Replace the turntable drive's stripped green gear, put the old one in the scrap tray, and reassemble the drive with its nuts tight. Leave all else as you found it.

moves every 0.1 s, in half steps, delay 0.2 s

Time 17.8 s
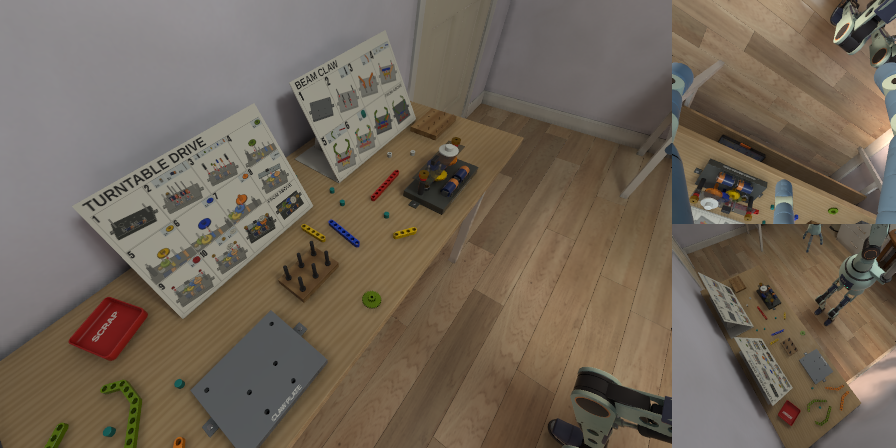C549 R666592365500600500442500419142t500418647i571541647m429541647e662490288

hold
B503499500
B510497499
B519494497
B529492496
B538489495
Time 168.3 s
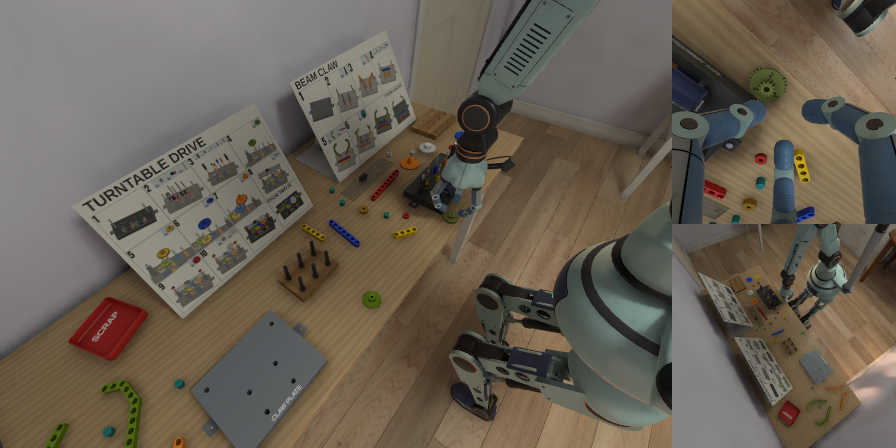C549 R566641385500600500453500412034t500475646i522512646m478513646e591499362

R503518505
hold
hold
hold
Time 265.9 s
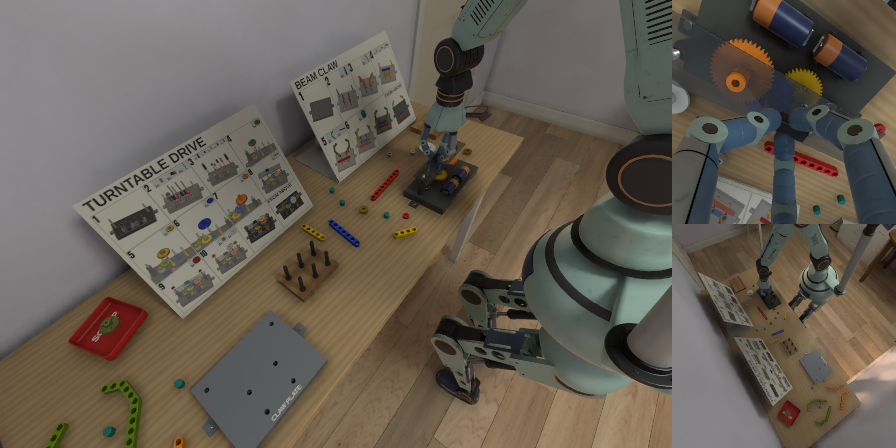C549 R562632423502600499437500422009t500489645i510507646m488507646e586498381

R498512500
R498510500t500508496i482493490m519493490
hold
hold
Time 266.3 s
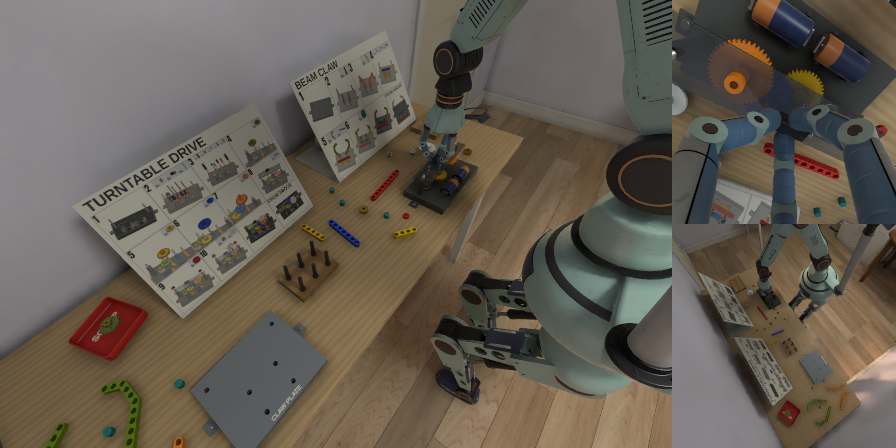C549 R561634423502600499437500423009t500488645i511507646m488507646e585499382

Rt500506497i486495492m515495492
R500500500500502500500t500502499i495498498m505498498
Rt500499500i501500500m499501500
R500500500500498500500t500497500i502502500m497502500
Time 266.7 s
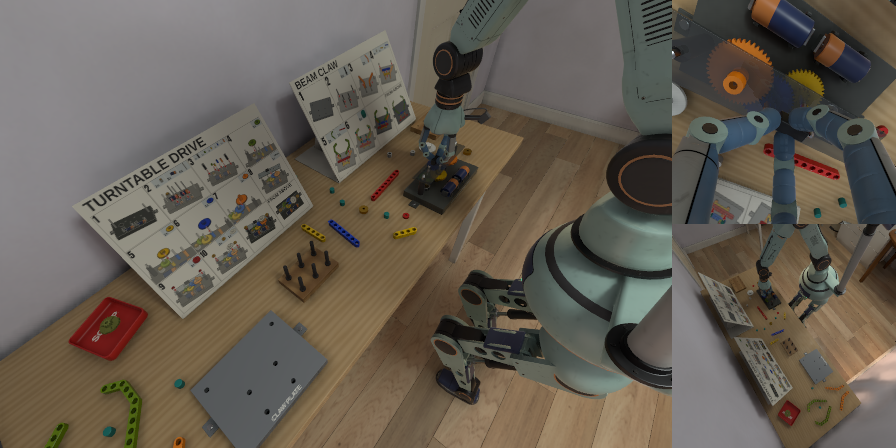C549 R561634423502600499436500423010t500488646i511507646m488507646e585499382

R500502500500500500500t500496500i503502500m497502500
hold
hold
R500500500500498500500
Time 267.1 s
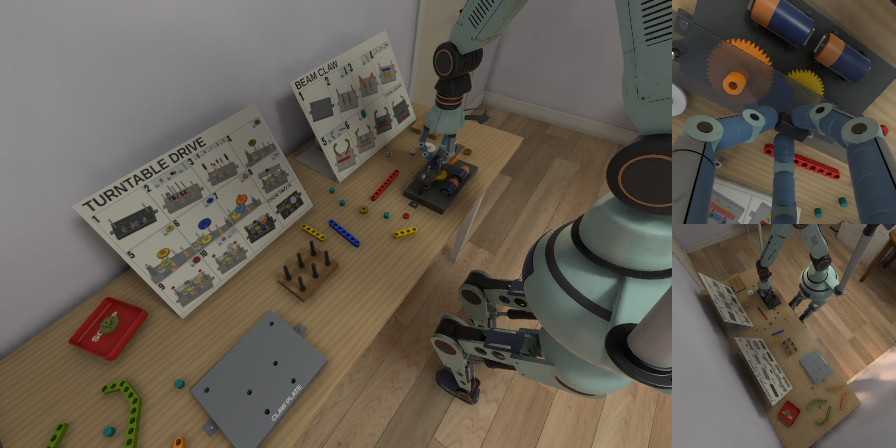C549 R561634423502600499436500423017t500484645i514509647m485509647e585499382

R500496500t500499500
R500490500500498500500
R500482500i501501500
R503476505t500498501m499500500
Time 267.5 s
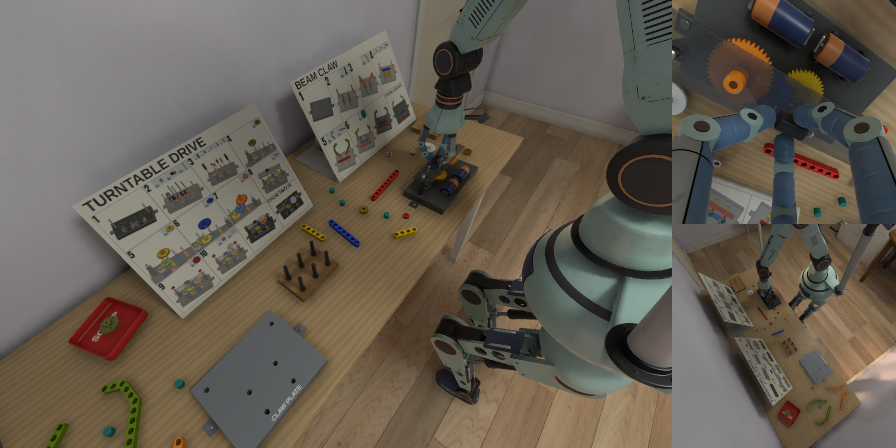C549 R561633423502600499437500422018t500483646i515509647m484509647e586499381

R523470534500506500500i501500500
R543468568500512500500i501500500
R558478593500516500500
R567494605500516500500
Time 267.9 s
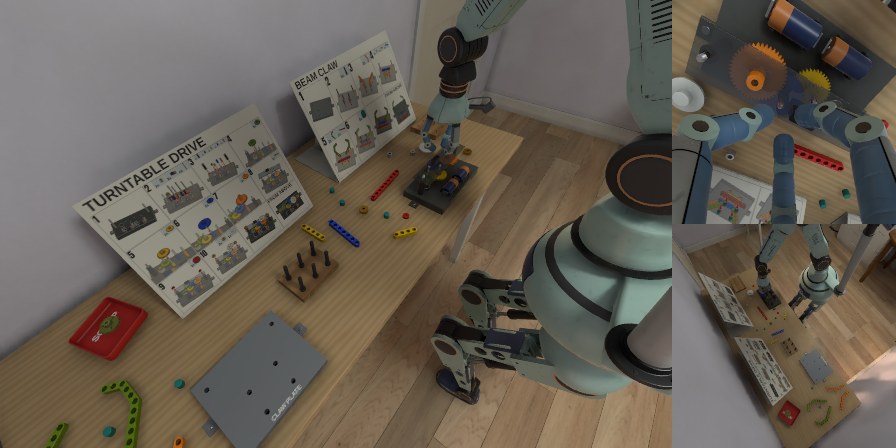C549 R566627430501600499434500425021t500482646i516510647m484509647e589497381

R568506607502516501500
R564518602502516501500
R550544578502516500500
R534566553502514500500
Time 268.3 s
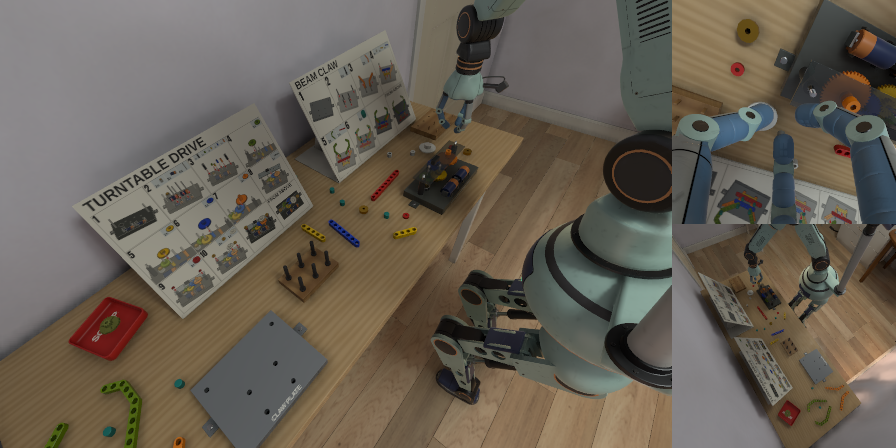C549 R580627453500600499425499434021t500482646i516510647m484509647e594503394

R517570529502512500500
R507562511502508500500
R502546501502506500500
R500528498
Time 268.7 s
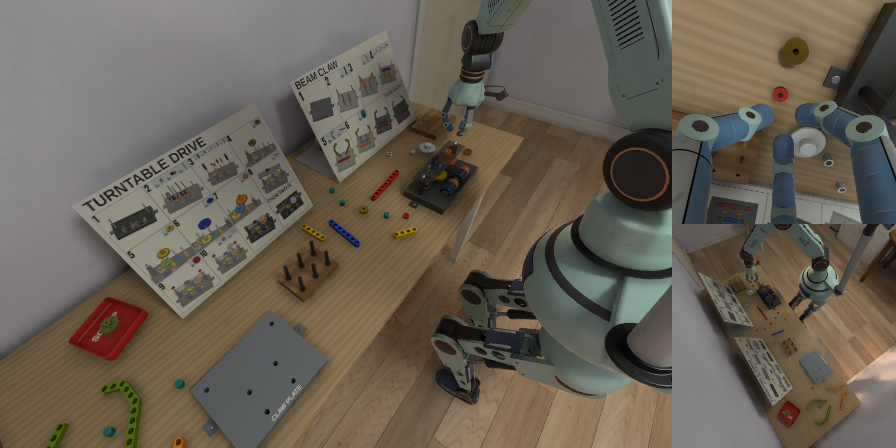C549 R585643460500600499419499441021t500482646i516510647m484509647e594513405

R500512498
R500504500502500500500
hold
hold
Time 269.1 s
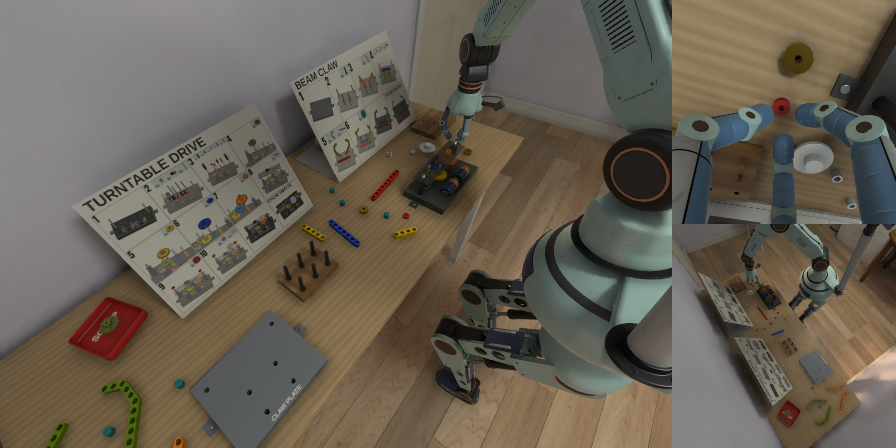C549 R585645460500600500419500442021t500482646i516510647m484509647e593514407

R496502501t500501500i499499500m502500500
R495504503t500504498i494496497m506497497
R495512505t500501500i499499500m501499500
R497520505m499500500
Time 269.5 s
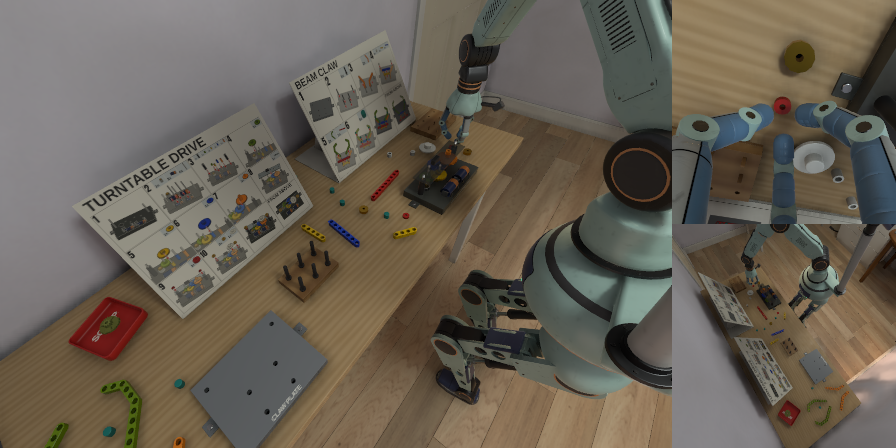C549 R584645461500600500419500442018t500483646i515509646m485509646e593515407

R499528502
R500530500
R500524500
R500516500
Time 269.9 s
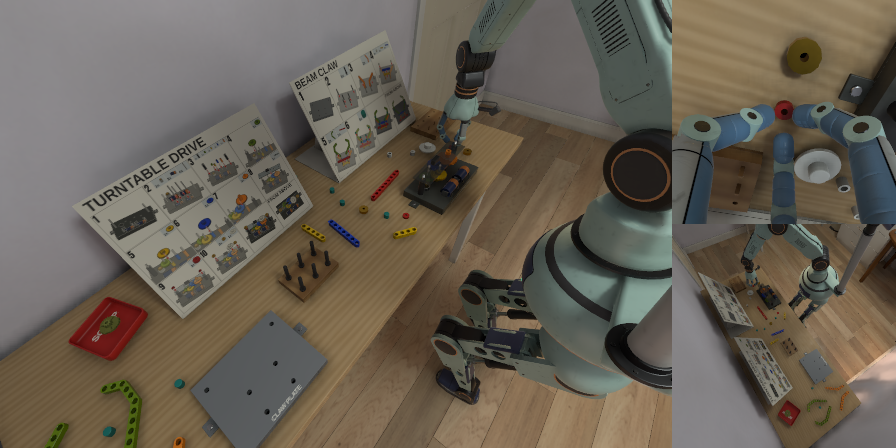C549 R584651461500600500419500442018t500483646i515508647m485508646e592519410

hold
hold
hold
R500500500t500505500i496497500m504498500
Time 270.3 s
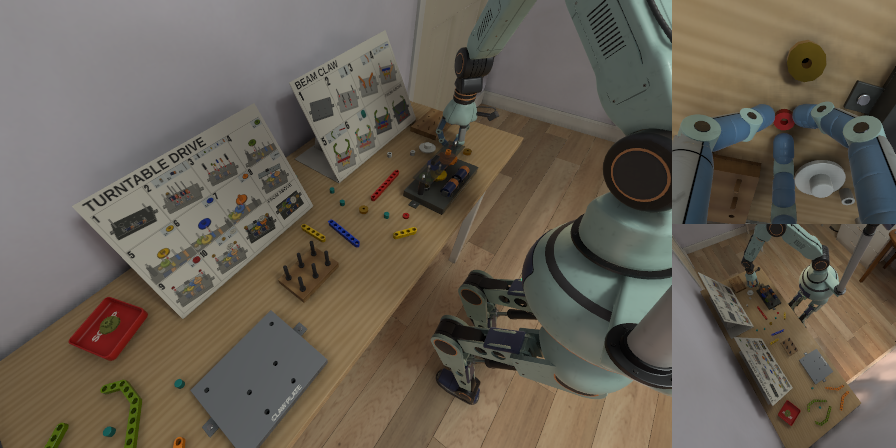C549 R584653461500600500419500442018t500483646i515509647m485508646e592520411

hold
Rt500505500i495497500
Rt500501500i499500500
Rt500504498i493497496m506497497
Rt500505497i492496495m507496496
Rt500506497i492495496
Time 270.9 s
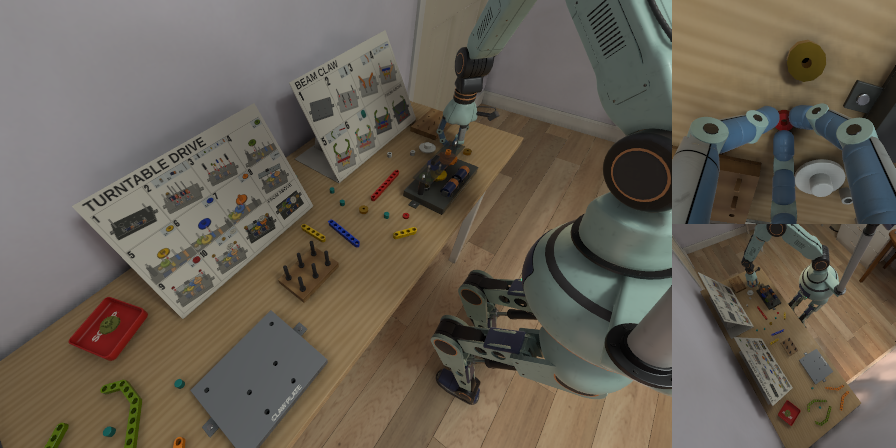C549 R584653461500600500419500442011t500487647i511507647m488507646e592520411

Rm505497497
R500500500t500503499i494497497m506497497
Rt500504498i493496496m508497496
R500500500t500505498i492495495m509496496
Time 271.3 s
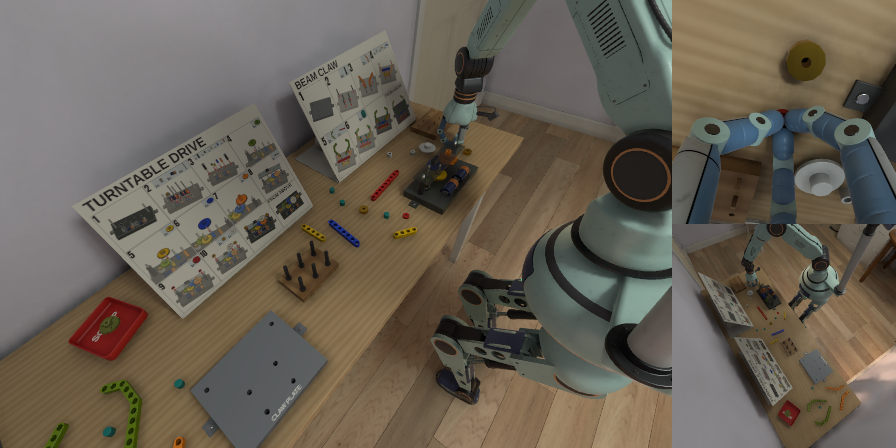C549 R584653461500600500419500442004t500491645i508505645m490505645e592520411

Rt500506497i490495494m510495495
Rt500507497i489494494
Rt500508496i488494493m512494493
Rt500506497i491495495m509496495
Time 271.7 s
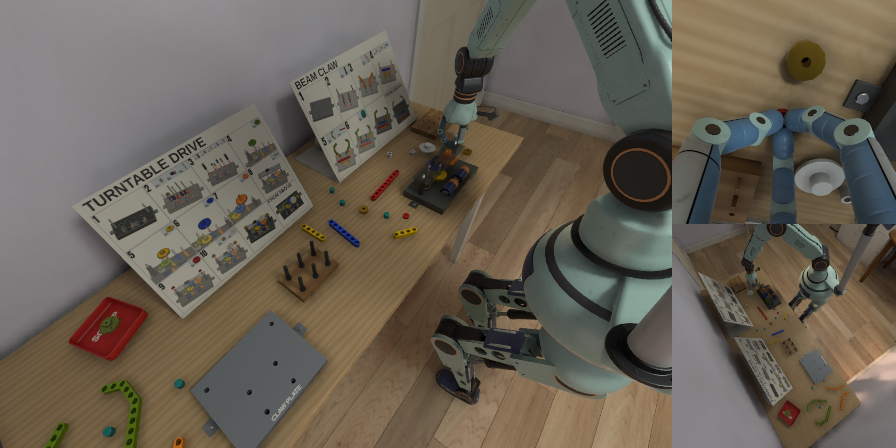C549 R584653461500600500419500442004t500491645i509504645m490505645e592520411

R500496500
R500490500
R500480500
R500468500
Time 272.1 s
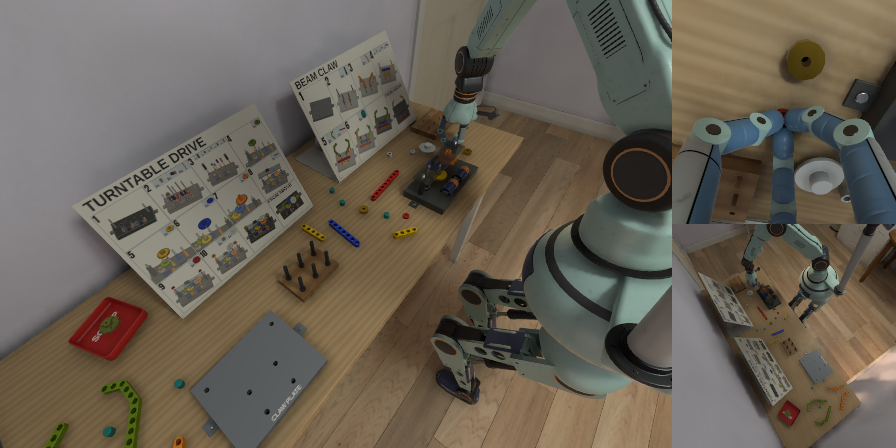C549 R584652461500600500419500442004t500491645i508504646m490505645e592519410

R500448500500506500500
R500424498500514500500
R494410485500518500500
R487412464498520500500t500507496i489494493m511495494
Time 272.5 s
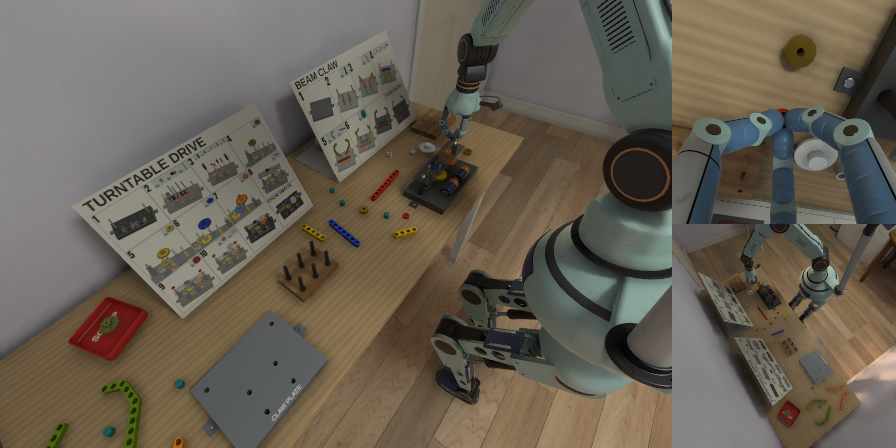C549 R584640461500600500416500446004t500491645i508504646m490505645e593512404

R482432445498520500500t500508496i487493492m512494493
R479460433498518500500t500510495i486492491m514493492
R478484435498516500500
R481496447498512500500
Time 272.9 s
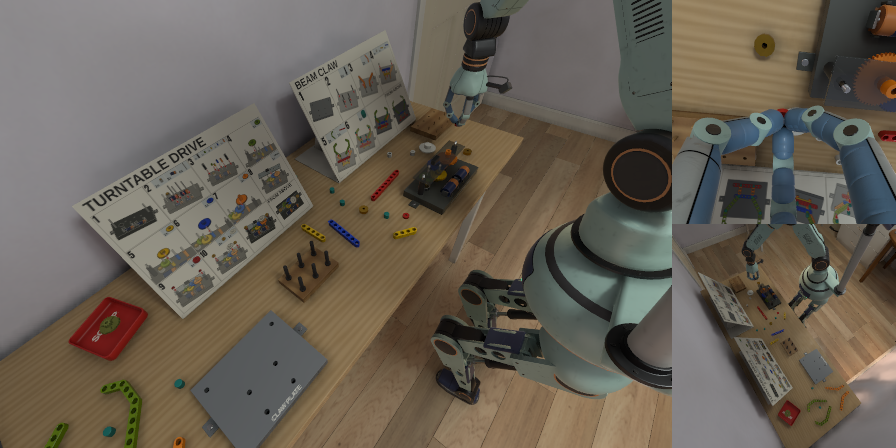C549 R581625450500600500409500459004t500491645i508504646m490505645e594501390

R488500460500508498500m514493491
R491500473500506500500
R494500485
hold
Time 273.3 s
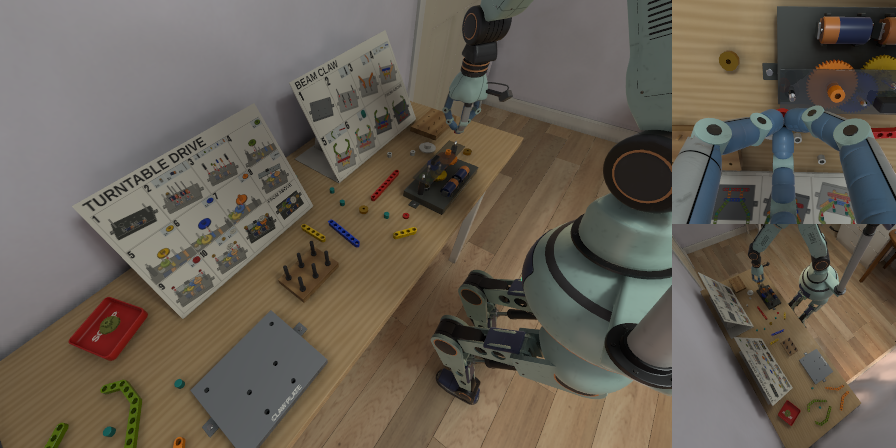C549 R578625441500600501406500466004t500491645i509504646m490505645e594498385

hold
hold
R501510498
R503520495
R503524495
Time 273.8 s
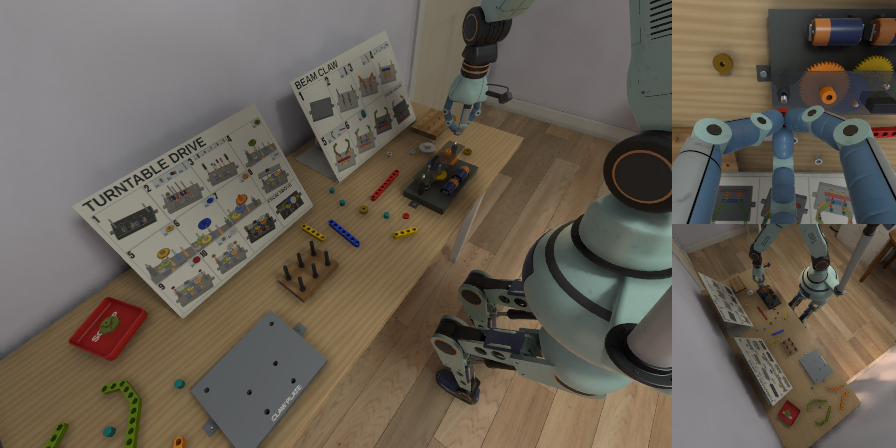C549 R577625440500600500406500466004t500491645i509504646m490505645e593498385

R501520498
R500512500
R500506500
R500504500
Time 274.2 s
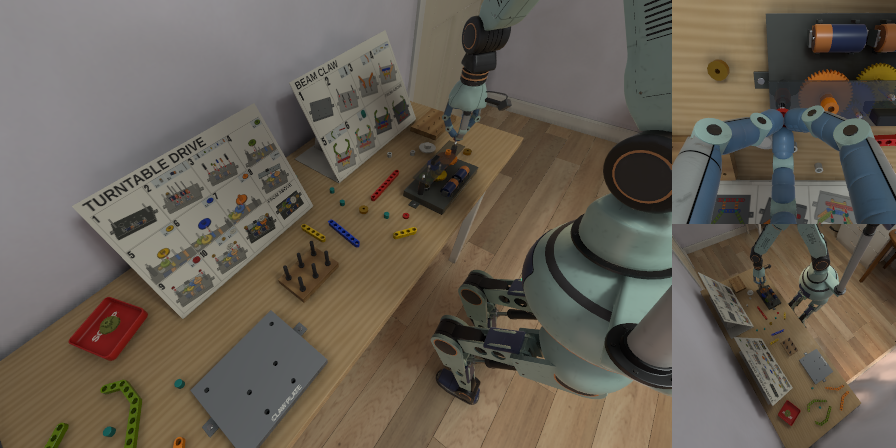C549 R578630439500600500406500466004t500491645i509504646m490505645e593499387

R500506500
R500506500
R500506500
hold
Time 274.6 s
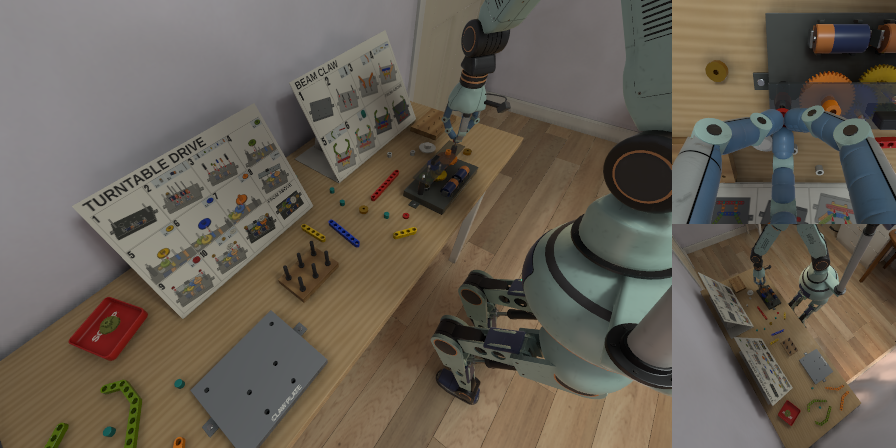C549 R578631439500600500406500466004t500491645i509504646m490505645e592500388

hold
hold
R500506500
R500510500
R500510500
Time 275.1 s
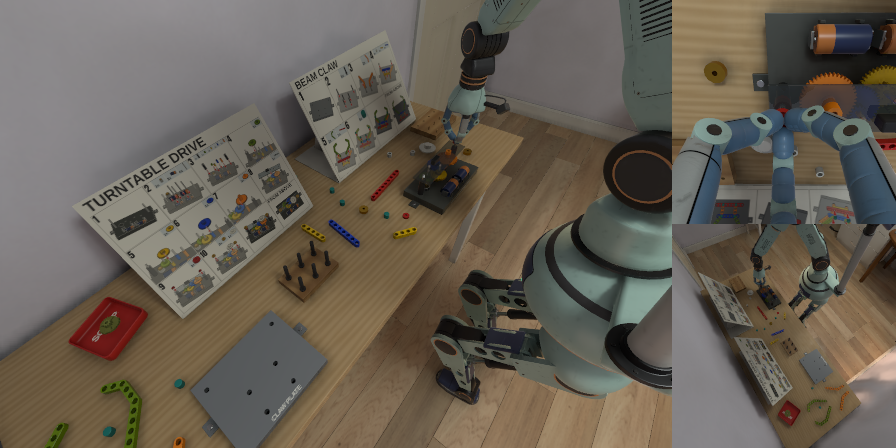C549 R578631439500600500406500466004t500491645i509504646m490505645e592500388

R500506500
hold
hold
R500502500500502498500i486493491
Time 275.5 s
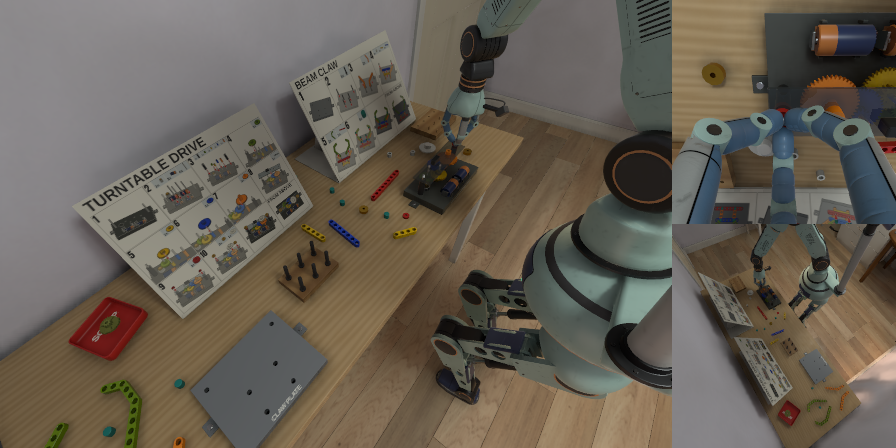C549 R578633439500600500406500466004t500491645i509504646m490505645e592501389

R500502500500504498500t500505496i491495494m509495494
R500502500500502500500t500498499i500500498m501500498
R500500500500498500500t500492501i506504501m495504501
R500500500500500500500t500492502i507505501m494504501
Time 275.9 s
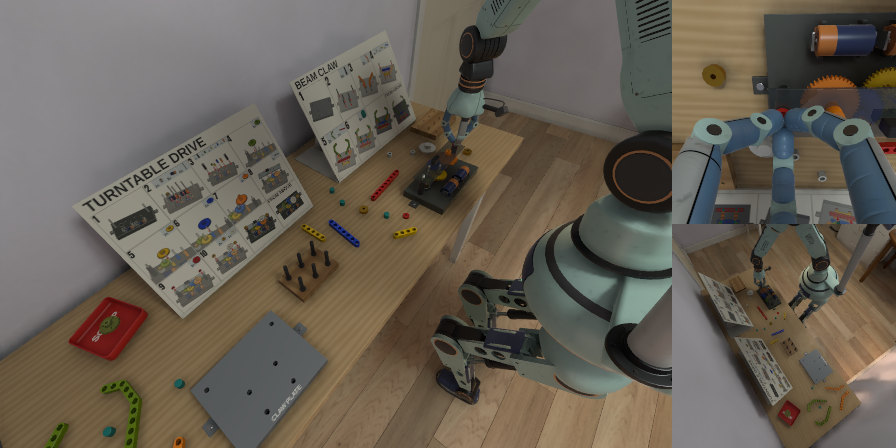C549 R578633439500600500405500468004t500490645i509504645m490505645e592501389

Ri506505502m494504502
R500496500i503502501m497502501
R500492500500498500500
R500484500
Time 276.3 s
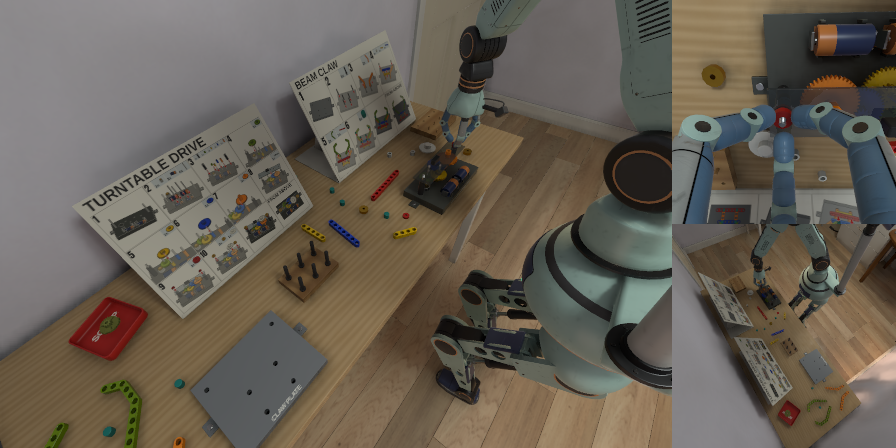C549 R578633439500600500405500467018t500483646i515509646m485509646e592501389

R497476495500498500500
R478470470
R455470443
R437480421
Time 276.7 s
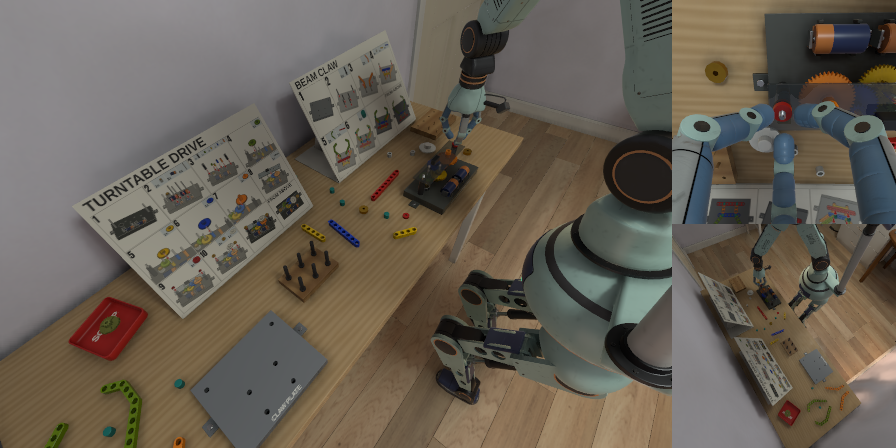C549 R577629438500600500406500466019t500482647i515509646m484509646e592498384

R430492410
R428498409
R428500407
R428502409
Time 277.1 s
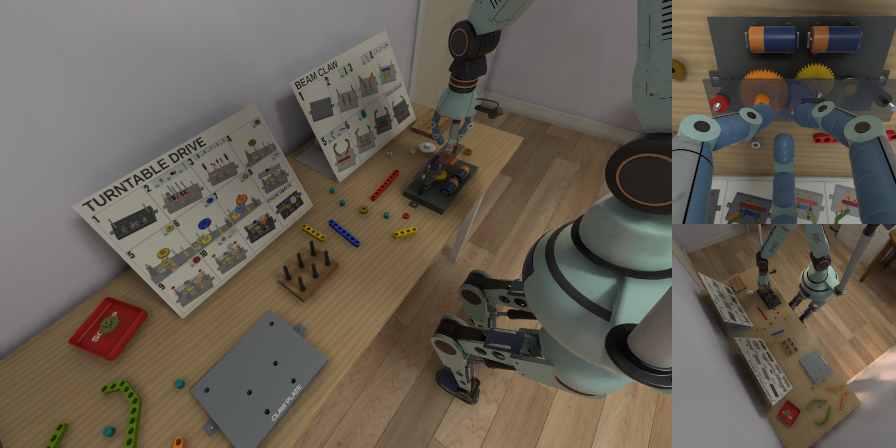C549 R564626421501600501406501466019t500482647i515509646m485509646e590494374

R428504409
R431514412
R437530419
R452552440
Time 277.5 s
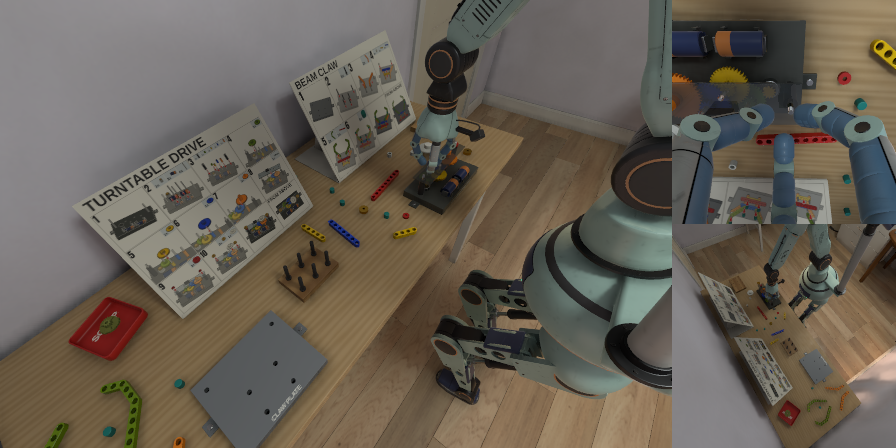C549 R548626401501600501406501466019t500482647i515509646m485509646e586493367

R472564464
R487564481
R494554493
R500540498
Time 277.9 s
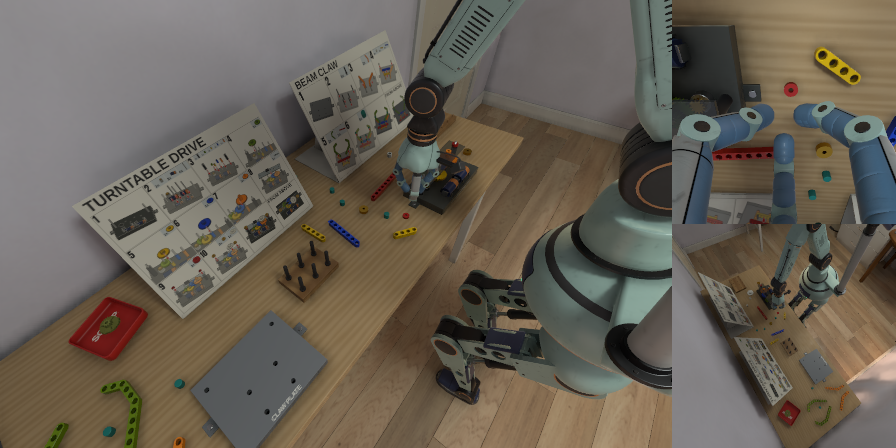C549 R539637390501600501406501466019t500482647i515509646m485509646e575499370

R500524500
hold
R500504500
hold
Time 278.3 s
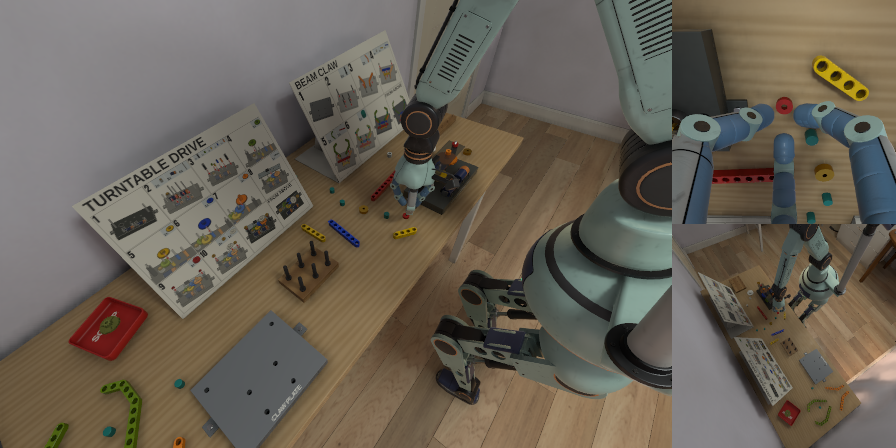C549 R539645389500600500406500466019t500482647i515509646m485509646e571503373

hold
R497500503
R495504505
R495512505
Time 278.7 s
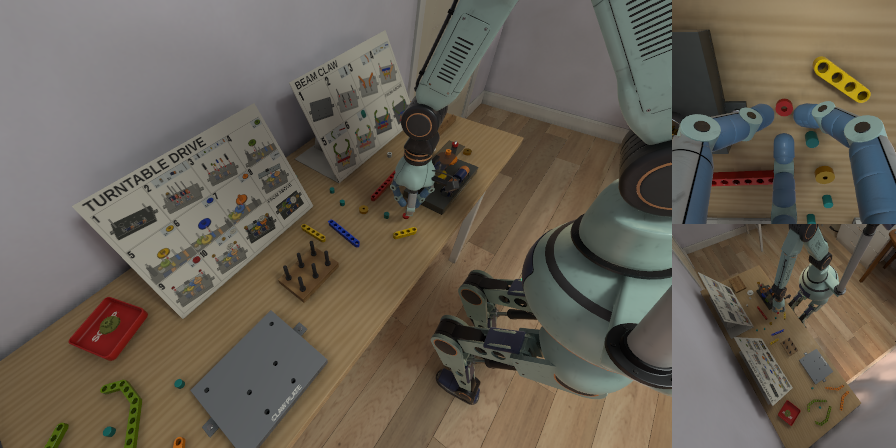C549 R539645390500600500406500466019t500482647i515509646m485509646e570503373

R495520503
R496528501
R500530500
R500524500
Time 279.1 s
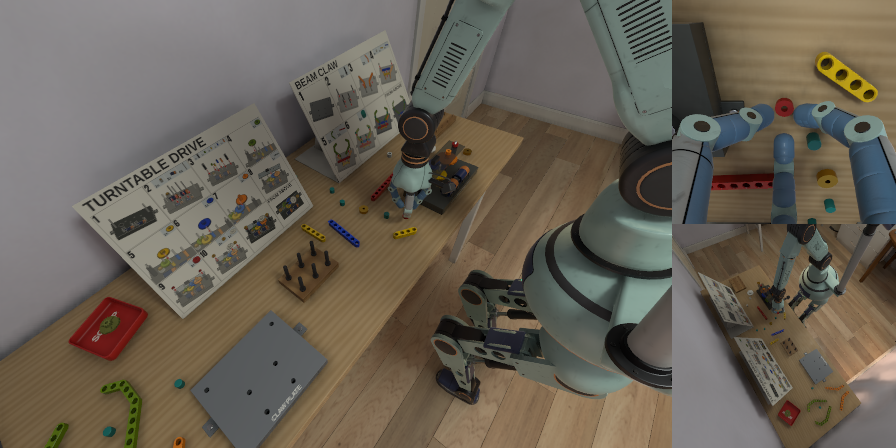C549 R538649390500600500406500466019t500482647i515509646m485509646e567506375

R500514500
R500508500
hold
hold
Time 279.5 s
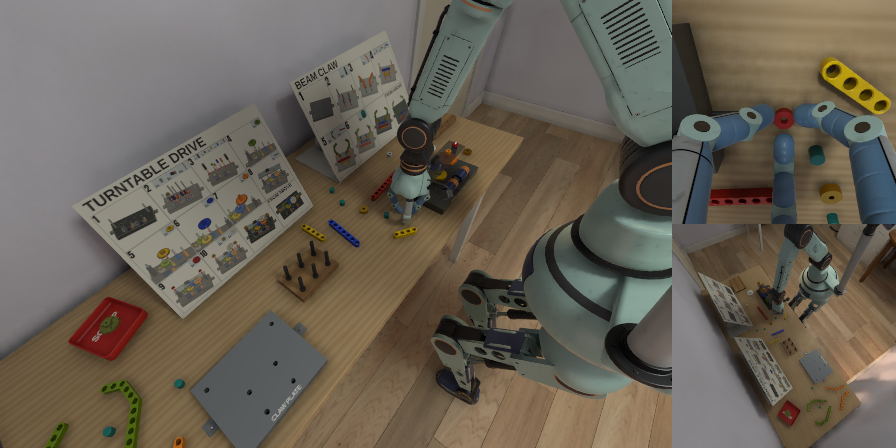C549 R538653390500600500406500466019t500482647i515509646m485509646e565509376

hold
Rt500505500i496498500m504498500
hold
Rt500505500i496497500m504498500
Rt500505500i495497500
Rt500504498i494497497m506497497
